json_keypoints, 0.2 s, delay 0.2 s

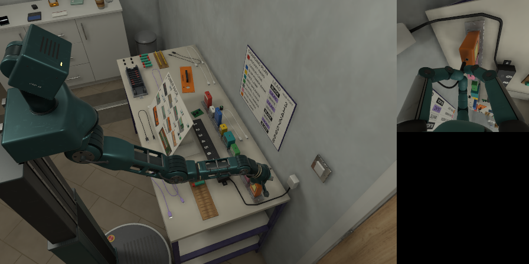R 727 -55 148, 32 29 -90, -80 60 -9, 1, tips 0 -8 136, 10 6 154, -7 4 138. Base. Camera 226 -608 1298, 22 60 -77, 95 -33 1
{"arm": {"points": [688.3, -90.0, 256.6, 735.1, -61.0, 149.4, 718.1, -48.2, 147.6], "thumb": [0.0, -7.7, 136.5], "index": [9.8, 5.6, 153.7], "middle": [-6.9, 4.0, 137.6]}, "base": [0.0, 0.0, 0.000]}

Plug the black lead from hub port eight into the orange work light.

{"arm": {"points": [689.7, -94.3, 256.3, 732.8, -62.3, 148.4, 716.8, -50.3, 147.5], "thumb": [0.0, 0.8, 130.2], "index": [7.9, 4.5, 152.8], "middle": [4.7, -2.8, 126.6]}, "base": [-0.1, 0.0, 0.000]}
